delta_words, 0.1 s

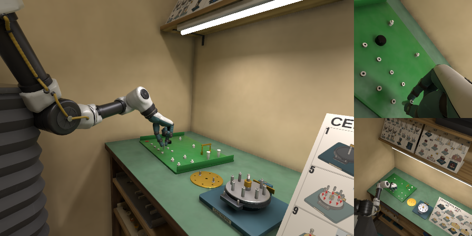R -46 266 809, 11 98 -16, 83 0 55, 0, tips 15 38 124, 16 56 125, 7 45 64, -10 42 58, -22 41 53. Base. Camera 323, 1 19 98, 100 -4 0

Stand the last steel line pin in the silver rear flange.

R right 32 up 14 near 37 tipaway 0t500507498i501493498m500500500r500500500l501500500 B500500500
